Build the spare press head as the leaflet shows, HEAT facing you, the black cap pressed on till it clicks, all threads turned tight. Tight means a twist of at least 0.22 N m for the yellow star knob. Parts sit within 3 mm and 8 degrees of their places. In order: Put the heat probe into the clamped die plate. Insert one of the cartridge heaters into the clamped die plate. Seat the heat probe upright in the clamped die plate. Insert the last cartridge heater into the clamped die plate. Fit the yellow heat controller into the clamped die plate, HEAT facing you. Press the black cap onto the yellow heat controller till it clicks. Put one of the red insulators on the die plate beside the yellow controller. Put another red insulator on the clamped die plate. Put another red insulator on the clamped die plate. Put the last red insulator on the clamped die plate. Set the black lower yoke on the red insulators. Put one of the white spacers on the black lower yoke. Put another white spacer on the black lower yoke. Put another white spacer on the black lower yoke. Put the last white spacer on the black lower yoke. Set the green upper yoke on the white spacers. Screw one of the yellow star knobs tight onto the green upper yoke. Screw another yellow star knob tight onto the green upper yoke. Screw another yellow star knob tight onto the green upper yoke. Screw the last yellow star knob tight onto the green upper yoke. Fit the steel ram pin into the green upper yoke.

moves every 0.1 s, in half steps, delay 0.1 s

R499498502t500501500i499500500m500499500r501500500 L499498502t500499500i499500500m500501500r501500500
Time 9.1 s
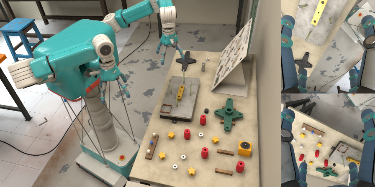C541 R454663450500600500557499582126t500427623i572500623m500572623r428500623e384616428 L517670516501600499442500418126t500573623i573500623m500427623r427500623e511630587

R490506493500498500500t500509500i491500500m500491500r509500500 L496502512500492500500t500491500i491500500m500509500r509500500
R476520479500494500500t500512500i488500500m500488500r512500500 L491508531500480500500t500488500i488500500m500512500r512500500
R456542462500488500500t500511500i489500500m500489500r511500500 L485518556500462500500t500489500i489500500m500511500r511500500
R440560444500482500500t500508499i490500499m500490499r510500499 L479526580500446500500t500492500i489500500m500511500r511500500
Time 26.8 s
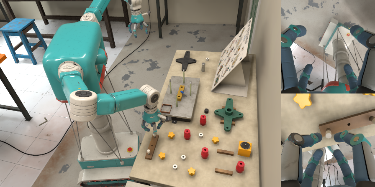C541 R489723445500600500402500481032t500477623i522500623m500523623r478500623e432642408 L475690624500600500594500466095t500554623i554500623m500446623r446500623e431634683

hold
hold
R500498500
hold
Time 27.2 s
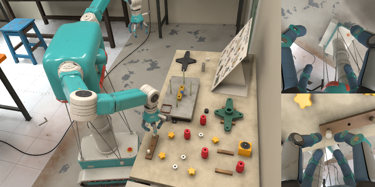C541 R489723445500600500402500481032t500477623i522500623m500523623r478500623e432642408 L475690624500600500594500466095t500554623i554500623m500446623r446500623e431634683

R500498500
hold
hold
R498510499t500505500i495500500m500495500r505500500
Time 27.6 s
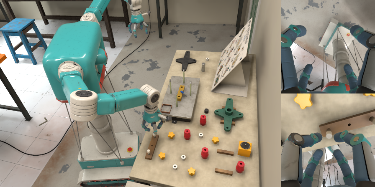C541 R489723445500600500402500481032t500477623i522500623m500523623r478500623e432642408 L475690624500600500594500466095t500554623i554500623m500446623r446500623e431634683

R498522499
R498532499t500505500i495500500m500495500r505500500
R498534499t500505500i495500500m500495500r505500500
R498530499t500505500i495500500m500495500r505500500
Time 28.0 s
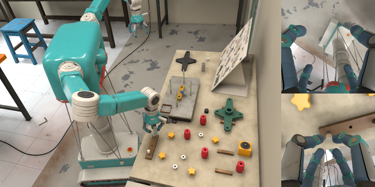C541 R489727445500600500402500481024t500482623i518500623m500519623r482500623e434644408 L475690624500600500594500466095t500554623i554500623m500446623r446500623e431634683

R498524499t500505500i495500500m500495500r505500500
R498516499t500505500i494500500m500495500r506500500
R498508499t500505500i494500500m500495500r506500500
Rt500505500i494500500m500494500r506500500
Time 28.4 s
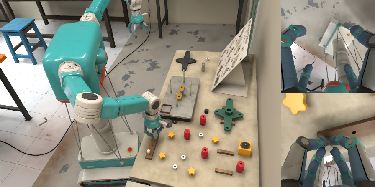C541 R489733445500600500402500481013t500487623i513500624m500514623r487500624e435646408 L475690624500600500594500466095t500554623i554500623m500446623r446500623e431634683

Rt500502499i496500498m500496498r504500498
Rt500505496i490500494m500490494r510500494
Rt500510494i484500490m500485490r516500490
Rt500511493i483500489m500483490r517500489
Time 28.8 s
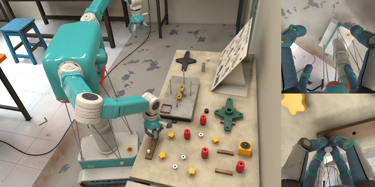C541 R489734444500600500402500481009t500489623i511500624m500511623r489500624e435646408 L475690624500600500594500466095t500554623i554500623m500446623r446500623e431634683

Rm500484491
Rt500510494r516500490
hold
R499496502
R499484502
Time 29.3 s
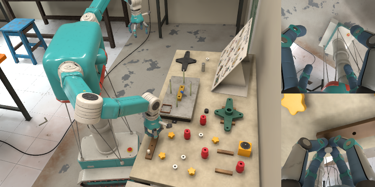C541 R489734445500600500402500481008t500490622i510500623m500511623r490500623e435646408 L475690624500600500594500466095t500554623i554500623m500446623r446500623e431634683

R499468502
R500452513500498500500
R503442530
R506438558500496500500
